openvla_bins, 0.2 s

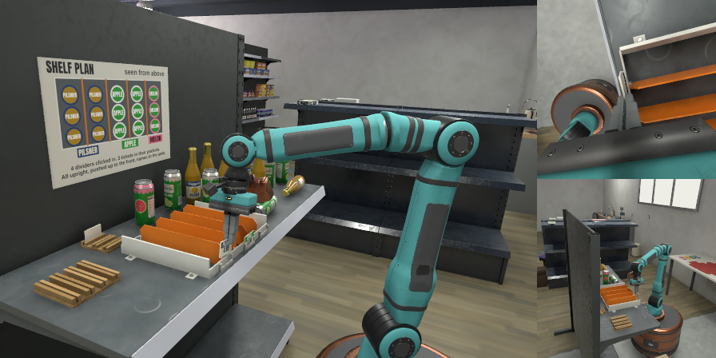R -98 150 908, -10 99 12, -91 -14 38, 2. Base. Camera 460, 4 -96 -26

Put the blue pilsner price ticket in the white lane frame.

128 132 129 128 128 128 0 128 128 128
